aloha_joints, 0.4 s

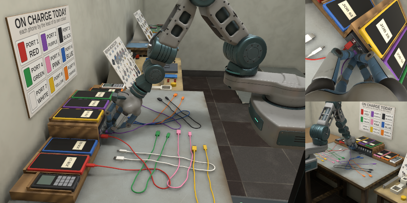R joints 15 -33 36 123 5 -14 98, 677 77 51, 58 10 -81, 17 -98 0, 12, tips 0 -20 158, 6 0 156, 0 11 158, -8 0 156. Torso joints 592. Base. Camera 433 862 530, 11 -90 -42, -99 -12 0
[0.261, -0.583, 0.623, 2.142, 0.093, -0.242, 1.711, 0.07, 0.000, -0.020, 0.158, 0.006, 0.000, 0.156, 0.000, 0.011, 0.158, -0.008, 0.000, 0.156, 0.592, 0.000, 0.000, 0.000]

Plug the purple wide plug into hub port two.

[0.259, -0.577, 0.635, 2.122, 0.097, -0.246, 1.711, 0.00, 0.000, 0.008, 0.141, -0.026, 0.000, 0.129, 0.000, -0.026, 0.129, 0.025, 0.000, 0.130, 0.592, 0.000, 0.000, 0.000]
